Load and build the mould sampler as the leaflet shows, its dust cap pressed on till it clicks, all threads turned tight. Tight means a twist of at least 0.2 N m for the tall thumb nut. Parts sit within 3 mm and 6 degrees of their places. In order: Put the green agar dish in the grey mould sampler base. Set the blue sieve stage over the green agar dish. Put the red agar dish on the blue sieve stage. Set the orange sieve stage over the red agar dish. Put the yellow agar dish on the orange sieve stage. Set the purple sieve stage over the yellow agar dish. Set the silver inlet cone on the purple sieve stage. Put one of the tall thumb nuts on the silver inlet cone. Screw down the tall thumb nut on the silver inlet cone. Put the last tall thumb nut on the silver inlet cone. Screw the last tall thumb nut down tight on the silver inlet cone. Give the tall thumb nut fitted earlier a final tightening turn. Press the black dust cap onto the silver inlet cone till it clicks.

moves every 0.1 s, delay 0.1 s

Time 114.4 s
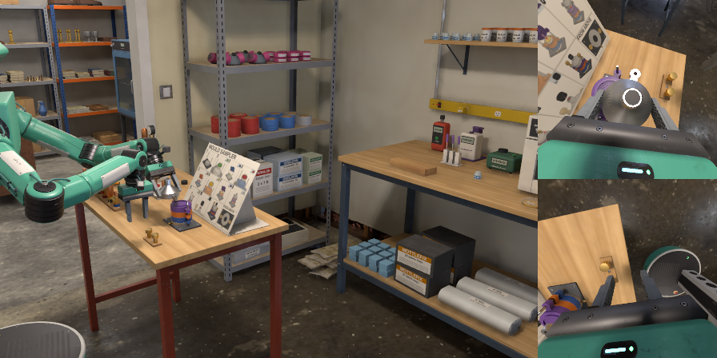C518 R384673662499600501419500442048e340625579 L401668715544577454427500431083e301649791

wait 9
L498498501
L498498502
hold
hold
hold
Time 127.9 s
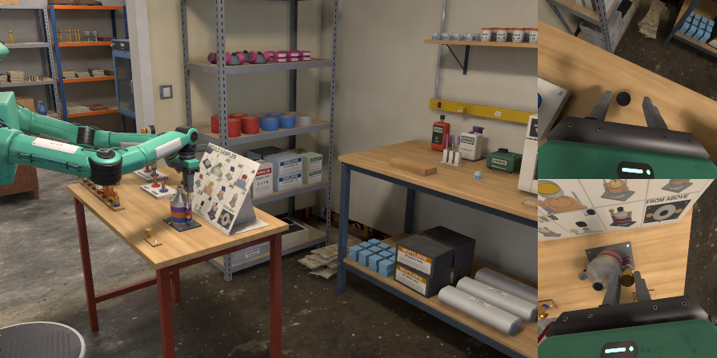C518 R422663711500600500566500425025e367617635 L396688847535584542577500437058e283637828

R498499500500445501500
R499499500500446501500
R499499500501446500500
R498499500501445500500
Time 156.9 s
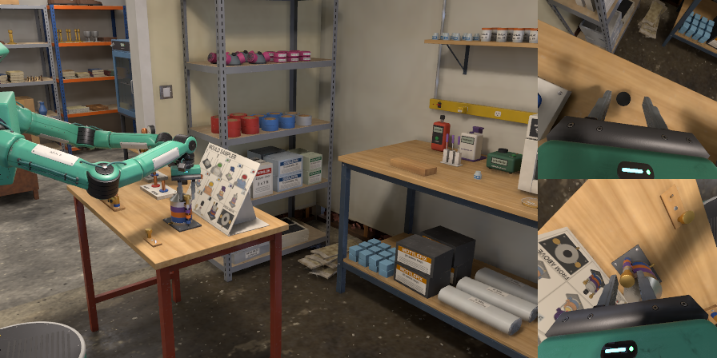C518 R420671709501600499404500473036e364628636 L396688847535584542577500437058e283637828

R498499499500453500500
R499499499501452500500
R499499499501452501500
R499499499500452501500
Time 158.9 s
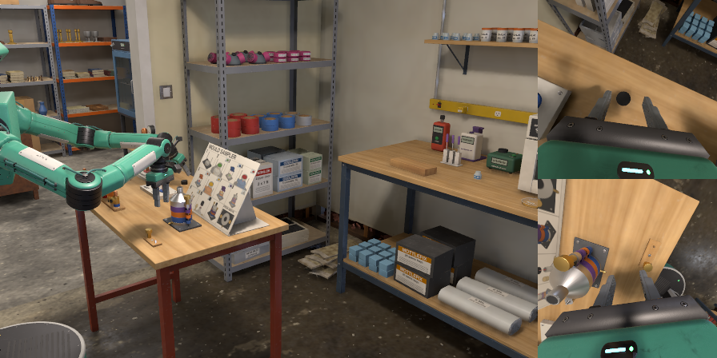C518 R398671690501600500455500411045e358628609 L396688847535584542577500437058e283637828

R474528479500515500503
R480521484500511500500
R487512491500507500500
R494505496
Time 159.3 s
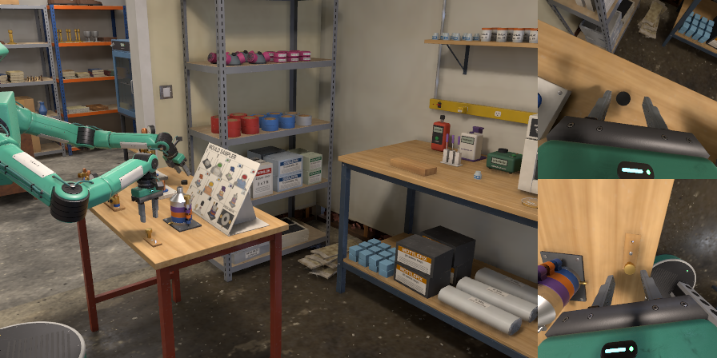C518 R388682682501600500437501422048e350633597 L396688847535584542577500437058e283637828

R498501499
hold
hold
hold
R499503500500501500497
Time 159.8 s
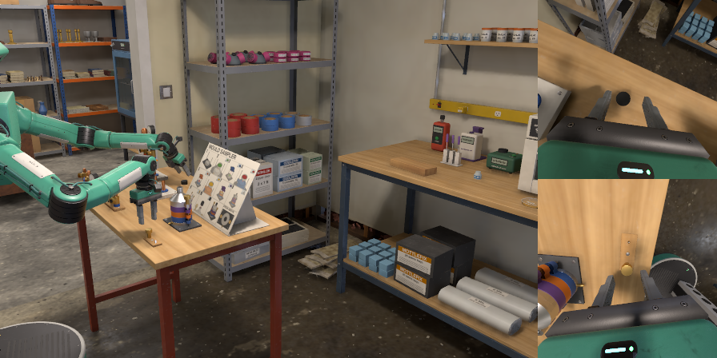C518 R387683682500600500437500422048e349633597 L396688847535584542577500436058e283637828

R499507501500501500493
R499513501
R499517501
R499518500
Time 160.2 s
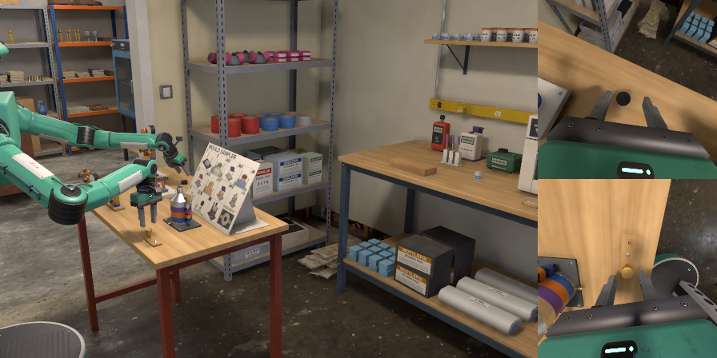C518 R388688682500600500436500423041e349635597 L396688847535584542577500437058e283637828

R499515500500500500500
R499511500
R499507500
R499503500
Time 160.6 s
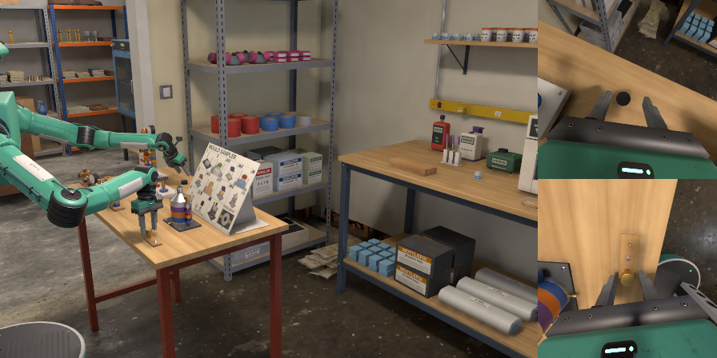C518 R388694682500600500436500423041e348637598 L396688847535584542577500436058e283637828

hold
hold
R499498500500500500460
hold
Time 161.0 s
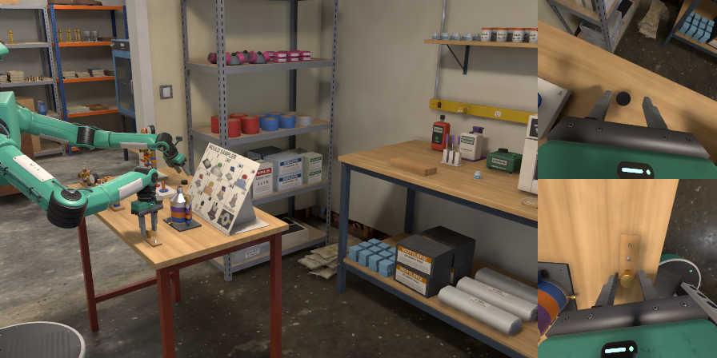C518 R388694682500600500436500423041e348637598 L396688847535584542577500437058e283637828

hold
hold
R499499500
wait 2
R499494500
R499486500
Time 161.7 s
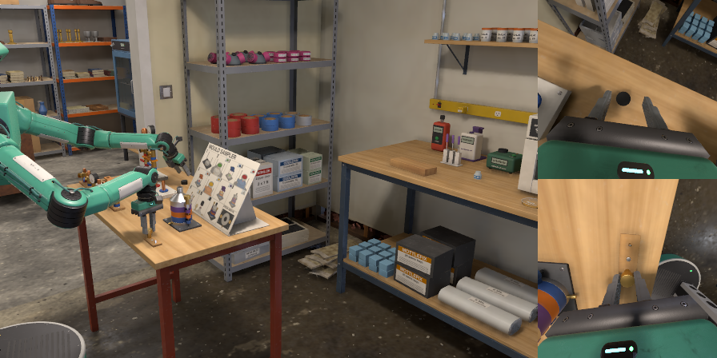C518 R388694683500600500436500423024e348637598 L396688847535584542577500437058e283637828

R500475503
R502467507500499500500
R505462518500497500500
R508462527500496500500
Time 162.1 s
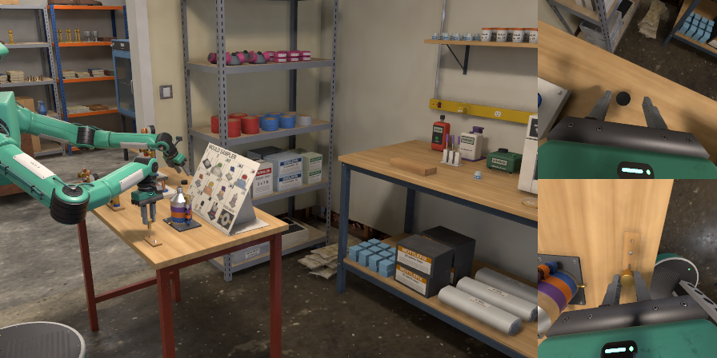C518 R388683685500600500437500422024e350635599 L396688847535584542577500437058e283637828

R512463536500494500500
R514466541500493500500
R514471545500493500500
R514475547500493500500
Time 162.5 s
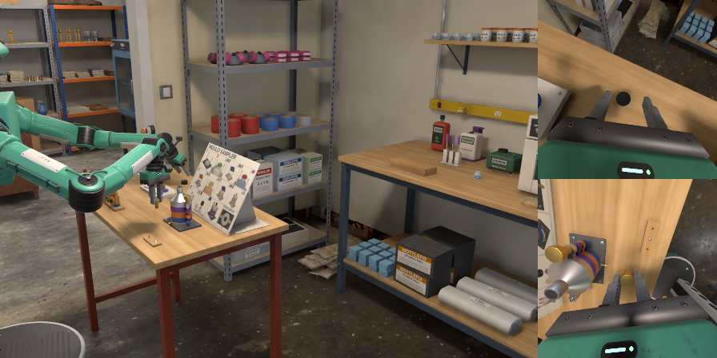C518 R394669700499600500444500417024e358631613 L396688847535584542577500437058e283637828

R515484548500493499500
R516491550500493499500
R515498548500493499500
R514500543501494499500
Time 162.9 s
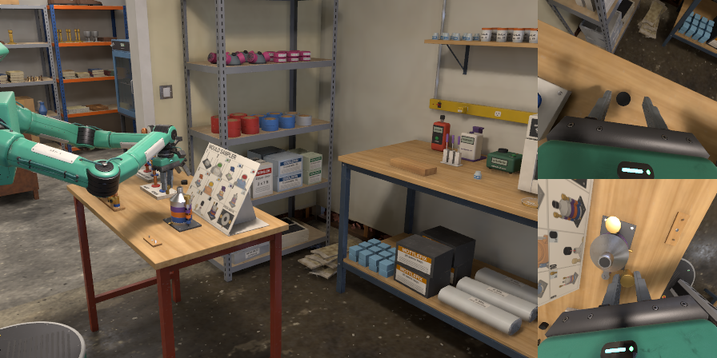C518 R401663724499600499454499411024e365625640 L396688847535584542577500437058e283637828

R510501531501496499500
R506500520501494500500
R503499508501477500500
R500499501501459500500
